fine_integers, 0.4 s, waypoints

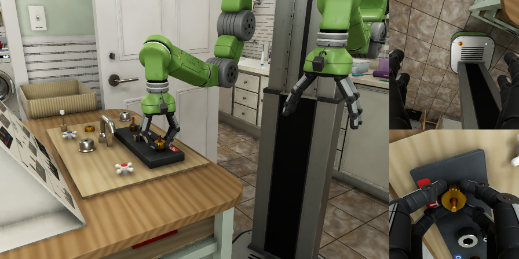R 442 -211 62, 0 1 -100, 83 -56 0, 16, tips 19 -17 146, 18 16 146, -18 15 146, -18 -16 146. L 337 193 199, 0 0 -100, 0 -100 0, 126, tips 18 74 147, 18 -74 147, -18 -74 147, -18 74 147. Base. Camera 1054 381 406, -75 -57 -34, -61 79 1
44209,-21050,6246,-27727,-14642,-28,1616,1929,-1652,14578,1842,1565,14554,-1842,1520,14581,-1842,-1577,14572,33688,19314,19890,-31404,8,22,12610,1842,7399,14658,1842,-7407,14654,-1842,-7407,14654,-1842,7406,14654,0,0,0

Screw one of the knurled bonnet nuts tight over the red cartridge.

44274,-20944,6206,-19194,-24887,-4,2856,1794,-2215,14712,1842,2231,14692,-1842,2223,14725,-1842,-2234,14709,33722,19349,19878,-31407,11,-1,12610,1842,7399,14658,1842,-7407,14654,-1842,-7407,14654,-1842,7406,14654,8,9,4
